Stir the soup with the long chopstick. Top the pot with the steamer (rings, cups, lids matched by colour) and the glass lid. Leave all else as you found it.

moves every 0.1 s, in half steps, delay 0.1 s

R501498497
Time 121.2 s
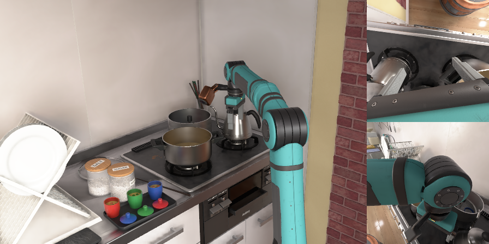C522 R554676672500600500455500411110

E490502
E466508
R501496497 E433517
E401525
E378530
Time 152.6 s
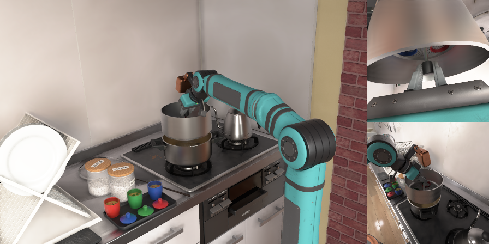C522 R500657659463573557416500446023

R502532497
R502526497
R500522496
R500512496
hold
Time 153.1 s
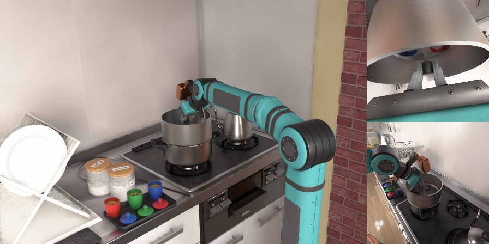C522 R500664660463573557416500446023

hold
hold
R502494497
hold
hold
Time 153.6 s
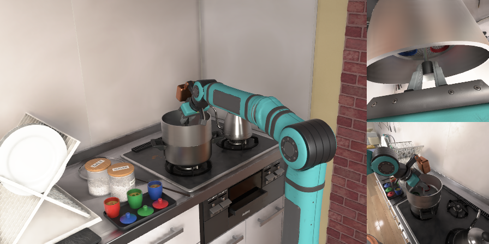C522 R500665659463573557416500446023

hold
R499498497500500500522
hold
hold
R501498498
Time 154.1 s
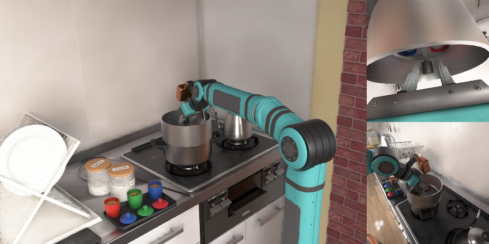C522 R499665659463573557416500446045

hold
hold
hold
hold
E500508
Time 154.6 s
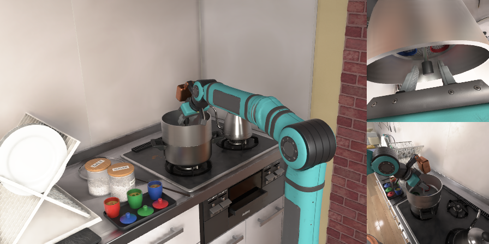C522 R499665660463573557416500446045

E500519
E500526
hold
hold
hold
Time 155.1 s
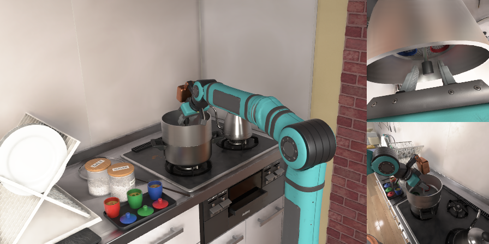C522 R499665660463573557416500446045

hold
hold
hold
hold
R502482497
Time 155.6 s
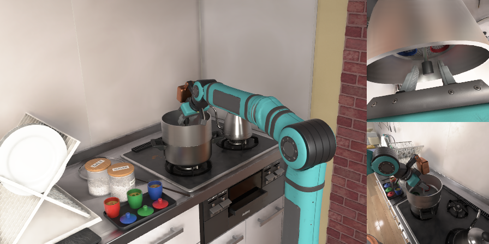C522 R499665660463573557416500446045

R502464497
R500438493
R494418487500502500500
R482410465497502498500
R470414440495502497527
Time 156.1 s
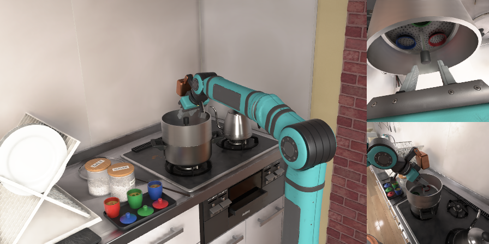C522 R499656659463573557416500446045

R458446414493500496500
R451480398492500495500
R446514390490502494500
R445530392490502494500
R446536391490502494500
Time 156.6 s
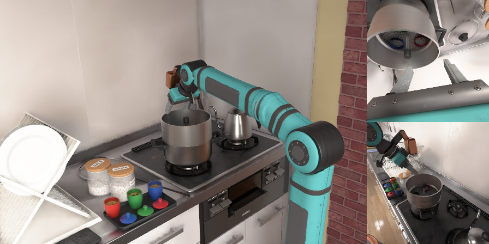C522 R490647641467578553415500447072

R447538392489500495500
R447540392489500495500
R449544396489500495500
R452556403490502494500
R455568409491502495500
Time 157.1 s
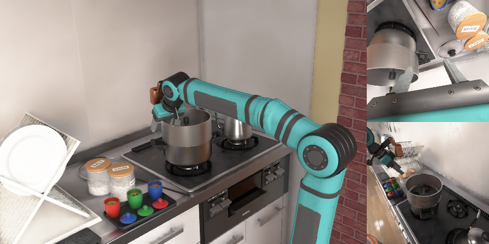C522 R477656617471583548415500448072

R464578424493500496500
R472584441494500499500
R482590459494500499500
R489594472
R495594485
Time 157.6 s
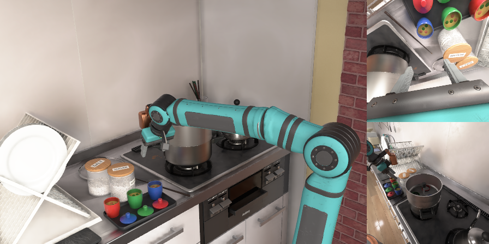C522 R469674601474586544414500449072

R500588493
R501570498
R503548499
R501524498
hold
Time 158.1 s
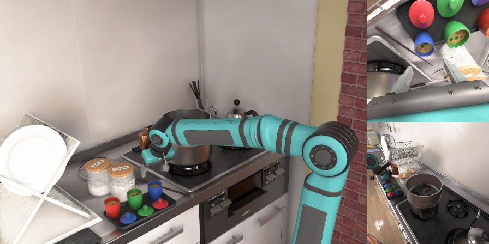C522 R468692599474587543414500449072

R501500498
hold
hold
hold
hold
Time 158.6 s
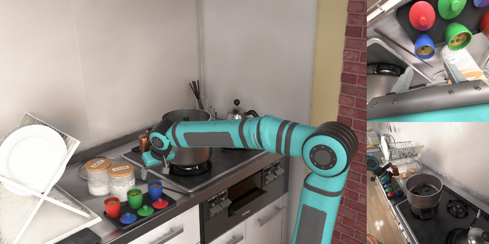C522 R468694599474587543414500449072

R502498501
hold
hold
hold
R502514501
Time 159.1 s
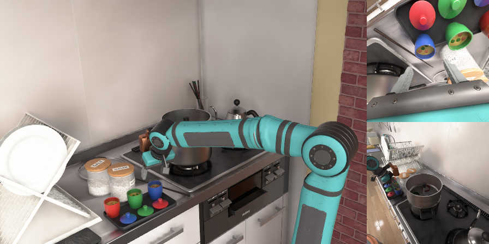C522 R468694599474587543414500449072

R502532501
R502548501
R503552499
R503546499
R501540498
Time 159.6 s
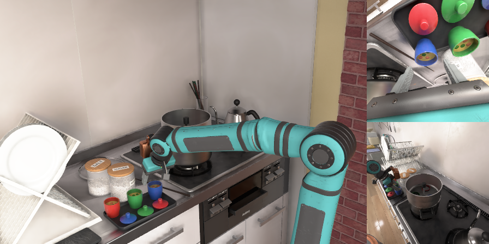C522 R468701600474587543414500449072

R501524498
hold
hold
R503496499500500500477
hold
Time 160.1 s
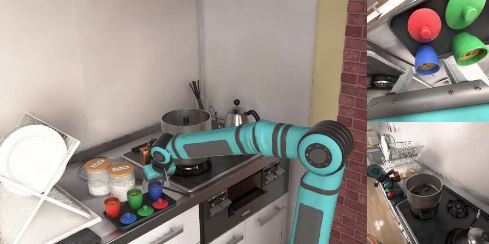C522 R468707600474587543414500449072

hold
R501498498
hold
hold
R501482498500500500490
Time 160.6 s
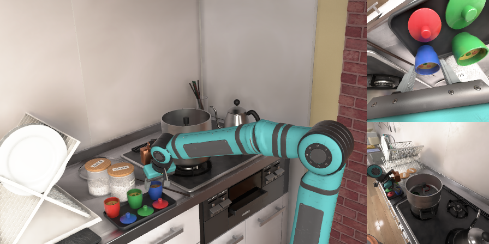C522 R468707600475587543414500449056

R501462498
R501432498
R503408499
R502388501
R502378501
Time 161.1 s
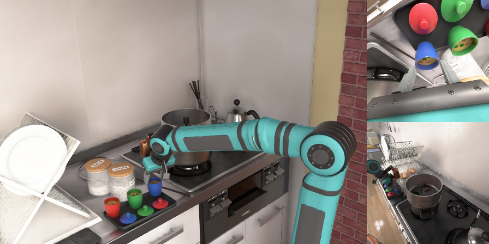C522 R468697600475587543414500449057

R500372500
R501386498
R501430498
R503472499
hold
